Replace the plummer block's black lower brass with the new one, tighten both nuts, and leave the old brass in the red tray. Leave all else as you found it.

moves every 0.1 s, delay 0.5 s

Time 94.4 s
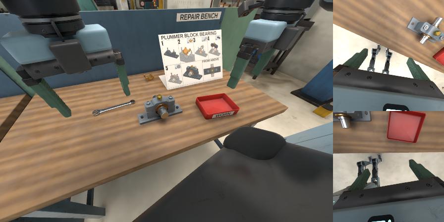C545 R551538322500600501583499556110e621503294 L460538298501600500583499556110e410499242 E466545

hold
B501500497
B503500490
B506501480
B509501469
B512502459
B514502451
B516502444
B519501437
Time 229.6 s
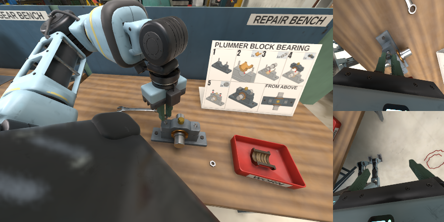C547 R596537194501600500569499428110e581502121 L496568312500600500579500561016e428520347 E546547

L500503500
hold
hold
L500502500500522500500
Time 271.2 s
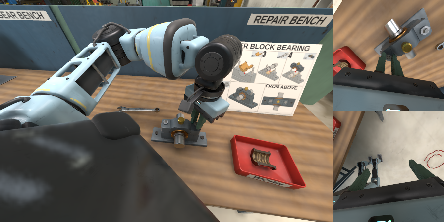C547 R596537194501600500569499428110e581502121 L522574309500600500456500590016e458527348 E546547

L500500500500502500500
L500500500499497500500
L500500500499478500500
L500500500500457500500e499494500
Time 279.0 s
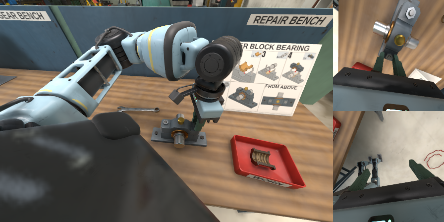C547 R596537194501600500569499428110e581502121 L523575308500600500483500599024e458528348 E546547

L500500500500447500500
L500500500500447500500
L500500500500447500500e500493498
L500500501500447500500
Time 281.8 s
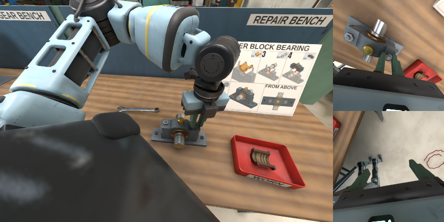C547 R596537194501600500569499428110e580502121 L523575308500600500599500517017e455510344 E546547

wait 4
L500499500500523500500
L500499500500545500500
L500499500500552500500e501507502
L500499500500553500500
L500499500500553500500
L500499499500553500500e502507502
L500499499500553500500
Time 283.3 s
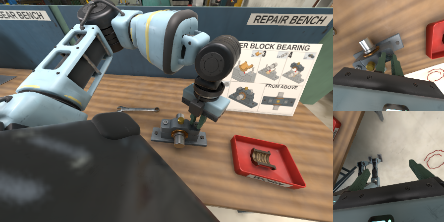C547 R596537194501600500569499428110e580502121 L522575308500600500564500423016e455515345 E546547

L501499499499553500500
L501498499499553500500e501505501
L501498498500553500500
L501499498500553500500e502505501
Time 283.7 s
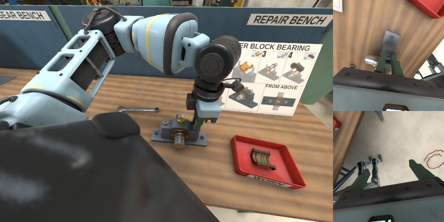C547 R596537194501600500569499428110e581502121 L523575309500600500489500401016e456518346 E546547

L501499498499553500500
L500498498499552500500
L500498498499553500500e501506501
L500498498499553500500
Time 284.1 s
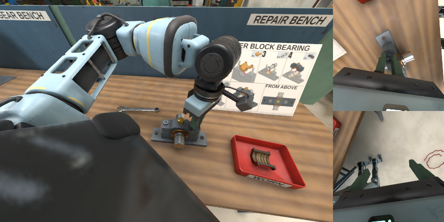C547 R596537194501600500569499428110e581502121 L522575309500600500421500439016e456521347 E546547

L500498498499553500500e501502500
L500498498499553500500
L500498498499553500500
L500498498499553500500e502504500
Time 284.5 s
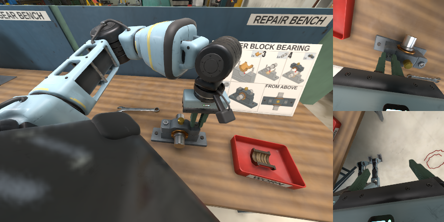C547 R596537194501600500569499428110e580502121 L522575309500600500401500515016e457525348 E546547

L500498498500554500500
L500498498500553500500
L500498498499549500510
L500498498499531500508e501501500
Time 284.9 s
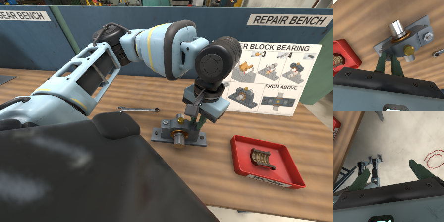C547 R596537194501600500569499428110e581502121 L522575309500600500442500581016e457527348 E546547

L500499499
hold
L500500501500496500500
L500500500500478500500
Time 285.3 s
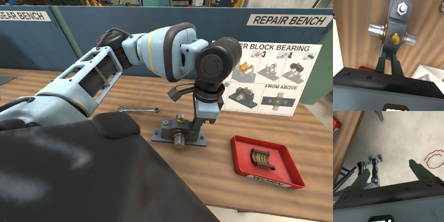C547 R596538194501600500569499428110e581502121 L523575309500600501518499598016e458530348 E546547

L500500500500458500500
L500500500500449500500e498492499
L500500500500447500500
L500500500500447500500
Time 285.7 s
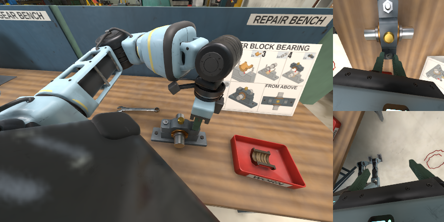C547 R596537194501600500569499428110e580502121 L523574308500600500535500594024e458530349 E546547

L499501500500447500500e499495499
L500500500500447500500
L500500500500447500500
L500500500500447500500e498492499
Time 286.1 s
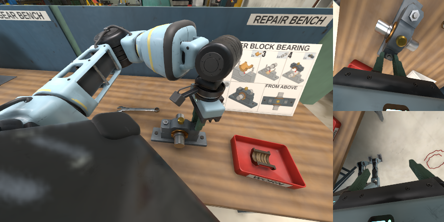C547 R596537194501600500569499428110e580502121 L523574309500600500474500596024e458528348 E546547

L500500500500447500500
L500499500500447500500
L500500500500448500500e499491498
L500500500500448500500
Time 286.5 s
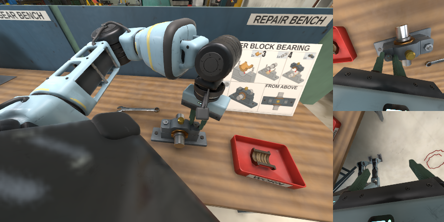C547 R596537194501600500569499428110e580502121 L523574308500600500412500548024e457526348 E546547

L500500500500447500500
L500500500500447501500
L500500500500447501500e500492498
L500500500500447500500
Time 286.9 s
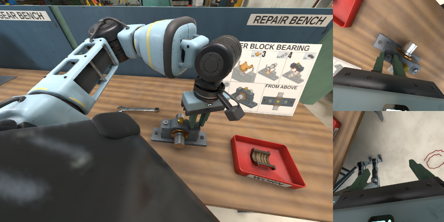C547 R596537194501600500569499428110e580502121 L523575308500600500405500469024e457523348 E546547

L500500500500447500500
L499500500500447500500e498491498
L499500501501447500500
L500500500501448500500
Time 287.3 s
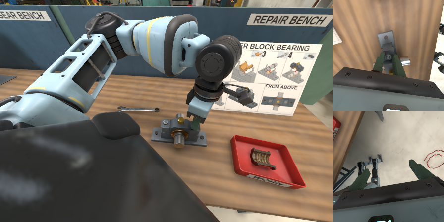C547 R596537194501600500569499428110e580502121 L523575308500600500456500410024e456520347 E546547

L500500500500448500500e499491497
L500500500500447500500
L500499500500447499500
L500500500500447500500e499491497
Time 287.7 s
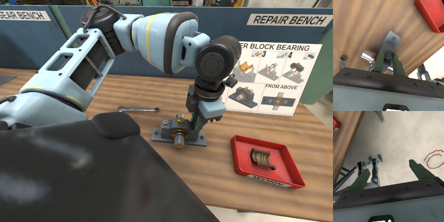C547 R596537194501600500569499428110e581502121 L523575308500600500535500406024e456517346 E546547

L500500500500451500500
L500500500500470500500
L500500500500489500500
hold
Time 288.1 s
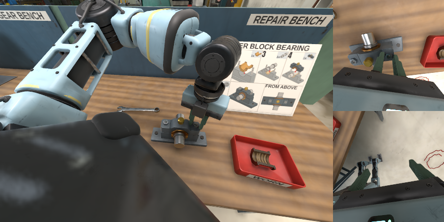C547 R596537194501600500569499428110e581502121 L523575308500600500591500460024e456513345 E546547

L500500500500500500488
hold
hold
hold
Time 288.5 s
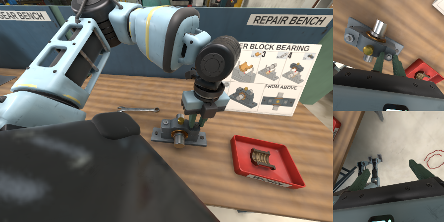C547 R596537194501600500569499428110e581502121 L523575308500600500599500516024e455510344 E546547

hold
L500500500500501500494
hold
L500500500500500500500
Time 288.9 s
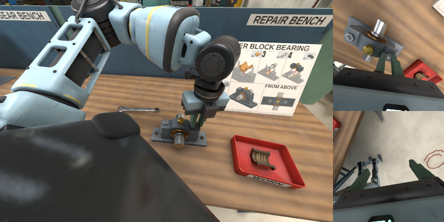C547 R596537194501600500569499428110e581502121 L523575308500600500599500516016e455510344 E546547

hold
L500500500500503500500
L500500500500522500500
L500500500500543500500e500505502
L500500500500551500500
L500500500500552500500
L500500500500553500500e501507502
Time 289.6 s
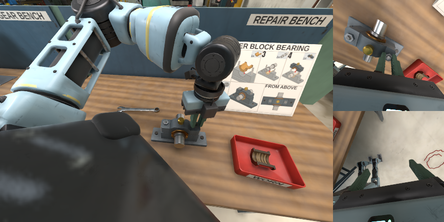C547 R596537194501600500569499428110e581502121 L523575309500600500599500516016e455510344 E546547

L500500500500553500500
L500500499500553500500
L500500499499553500500e501508502
L500500499499553501500
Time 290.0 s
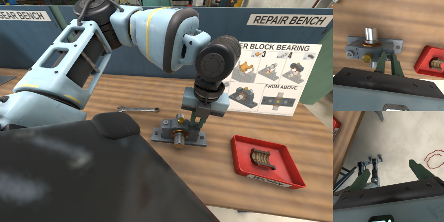C547 R596537194501600500569499428110e581502121 L523575309500600500593500464016e455513345 E546547

L501500499500552500500
L501500499500553500500e502505501
L501500499500553500500
L500500499499553500500
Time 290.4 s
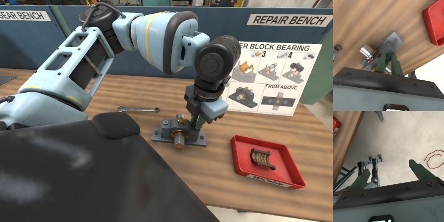C547 R596537194501600500569499428110e581502121 L522575309500600501538500408016e456517346 E546547

L500500499499553500500e502508501
L500500498499553500500
L500500498500553500500e501505501
L500500498500553500500
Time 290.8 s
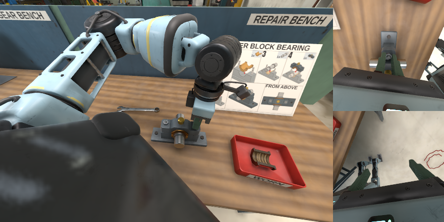C547 R596537194501600500569499428110e581502121 L522575309500600500460500408016e456519347 E546547

L500500498499553500500e501506501
L500500498499553500500
L500500498499553500500e502504500
L500500498499553500500
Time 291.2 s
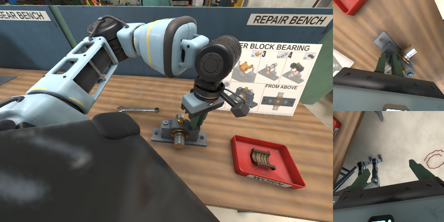C547 R596537194501600500569499428110e580502121 L522575309500600500406500466016e457523348 E546547

L500500498500553500500
L500500498500553500500
L500500498499553501500e502505501
L500500498499553501500
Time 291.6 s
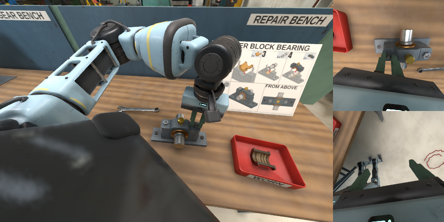C547 R596537194501600500569499428110e580502121 L523575309500600500410500544016e457526348 E546547

L500500498500549500510
L500500498500531500508e501500500
hold
hold
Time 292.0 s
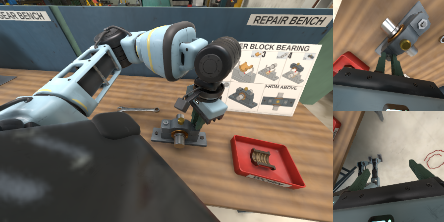C547 R596538194501600500569499428110e581502121 L523575309500600501469500595016e458529348 E546547

L500500501499496500500
L500500501500477500500
L500500500500457500500
L500500499500449500500e499495499
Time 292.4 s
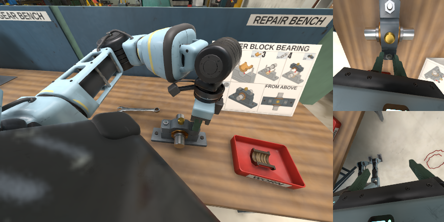C547 R596538194501600500569499428110e581502121 L523575308500600501535500594024e458530349 E546547

L500500500500448500500
L500499500500447500500e499494499
L500500501500447500500
L500500501500447500500e498493499
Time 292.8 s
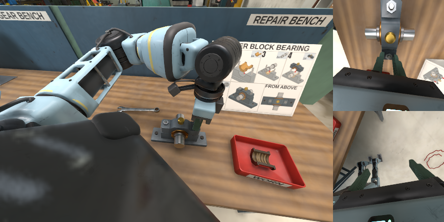C547 R596537194501600500569499428110e581502121 L523575309500600500521500598024e458530349 E546547

L500500500500447500500
L499500499500447500500
L500500500501447500500e499492499
L500500500500447500500
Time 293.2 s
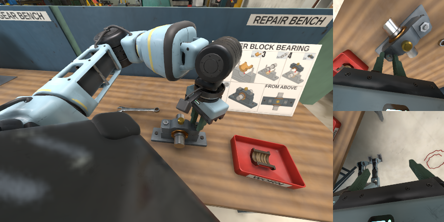C547 R596537194501600500569499428110e581502121 L523575308500600500446500584024e458527348 E546547

L500500500500448500500
L500500500500447501500e499493499
L500500500500447500500
L500500500500447500500e498491498
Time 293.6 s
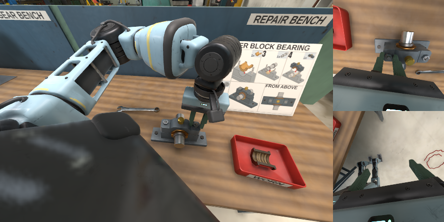C547 R596537194501600500569499428110e580502121 L522575308500600500402500519024e457525348 E546547

L500500500500447500500
L500499500500447500500
L500500500500448500500e499492498
L500500501500447500500
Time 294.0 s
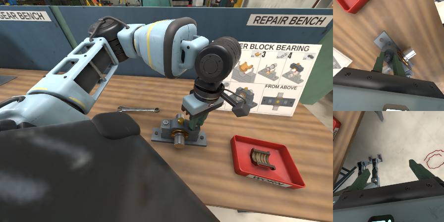C547 R596537194501600500569499428110e581502121 L523575308500600500418500442024e457522347 E546547

L500500500500447500500
L500500500500447500500e499493498
L500500500500447500500
L500499500500447500500e499490497
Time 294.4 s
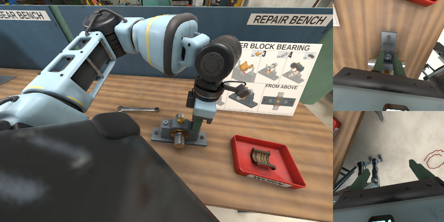C547 R596537194501600500569499428110e580502121 L523574308500600500485500401024e456519347 E546547

L500500500500447500497
L500500500501447500500
L500500500500451500500e500491496
L499500500500470500500
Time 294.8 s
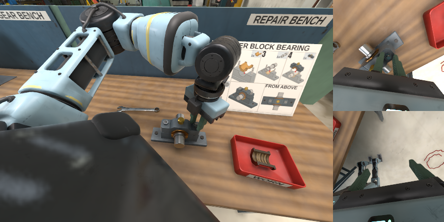C547 R596537194501600500569499428110e580502121 L523575308500600500561500421024e456515346 E546547

hold
L500500500500499500500
L501500500500500500479
hold
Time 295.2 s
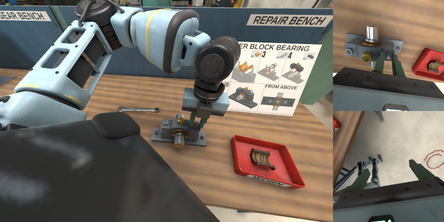C547 R596537194501600500569499428110e581502121 L523575309500600500599500489021e456512345 E546547

hold
hold
hold
hold
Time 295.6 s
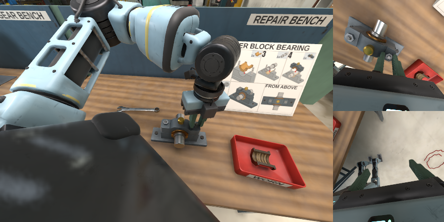C547 R596537194501600500569499428110e581502121 L522575308500600500599500516021e455510344 E546547

hold
hold
L499501500
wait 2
L499501500500521500500
L500501500500543500500
L500501500500551500500e501509503
L500501500499552500500
L500501500499552500500e501507502
L500501500500552500500
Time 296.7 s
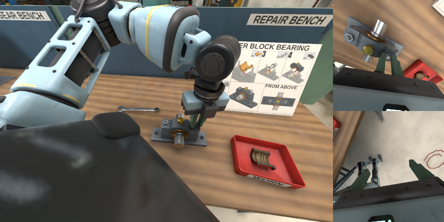C547 R596537194501600500569499428110e580502121 L523575308500600500599500516016e455510344 E546547

L500501500500552500500
L500501499500551500500e502506501
L500501499500551500500
L500501499500552500500
